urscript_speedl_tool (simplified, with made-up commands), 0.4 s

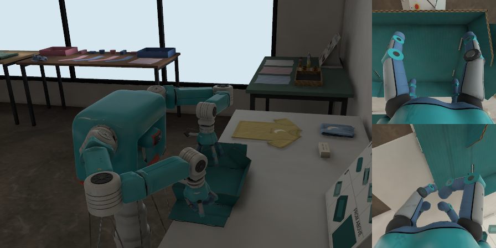R 15 715 1071, 8 97 24, 98 -11 15, 6, tips 0 0 123, 19 0 91, 0 20 91, -19 0 91. L 62 702 1431, 0 100 1, -46 -1 89, 126, tips 0 73 123, 73 0 123, 0 -73 123, -73 0 123. Base. Camera 781, -1 35 94, 100 4 0

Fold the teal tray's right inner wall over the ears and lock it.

right: speedl(in_tool([-0.032, -0.016, 0.082, -0.10, 0.20, 0.01]), a=5)
right: rq_move(243)
right: set_thumb([0.000, 0.000, 0.000])
right: set_index([0.000, 0.000, 0.000])
right: set_middle([0.000, 0.000, 0.000])
right: set_ring([0.000, 0.000, 0.000])
left: speedl(in_tool([0.009, -0.009, 0.088, 0.00, 0.00, 0.00]), a=5)
left: rq_move(0)
left: set_thumb([0.000, 0.000, 0.000])
left: set_index([0.000, 0.000, 0.000])
left: set_middle([0.000, 0.000, 0.000])
left: set_ring([0.000, 0.000, 0.000])
set_base([0.000, 0.000, 0.000])
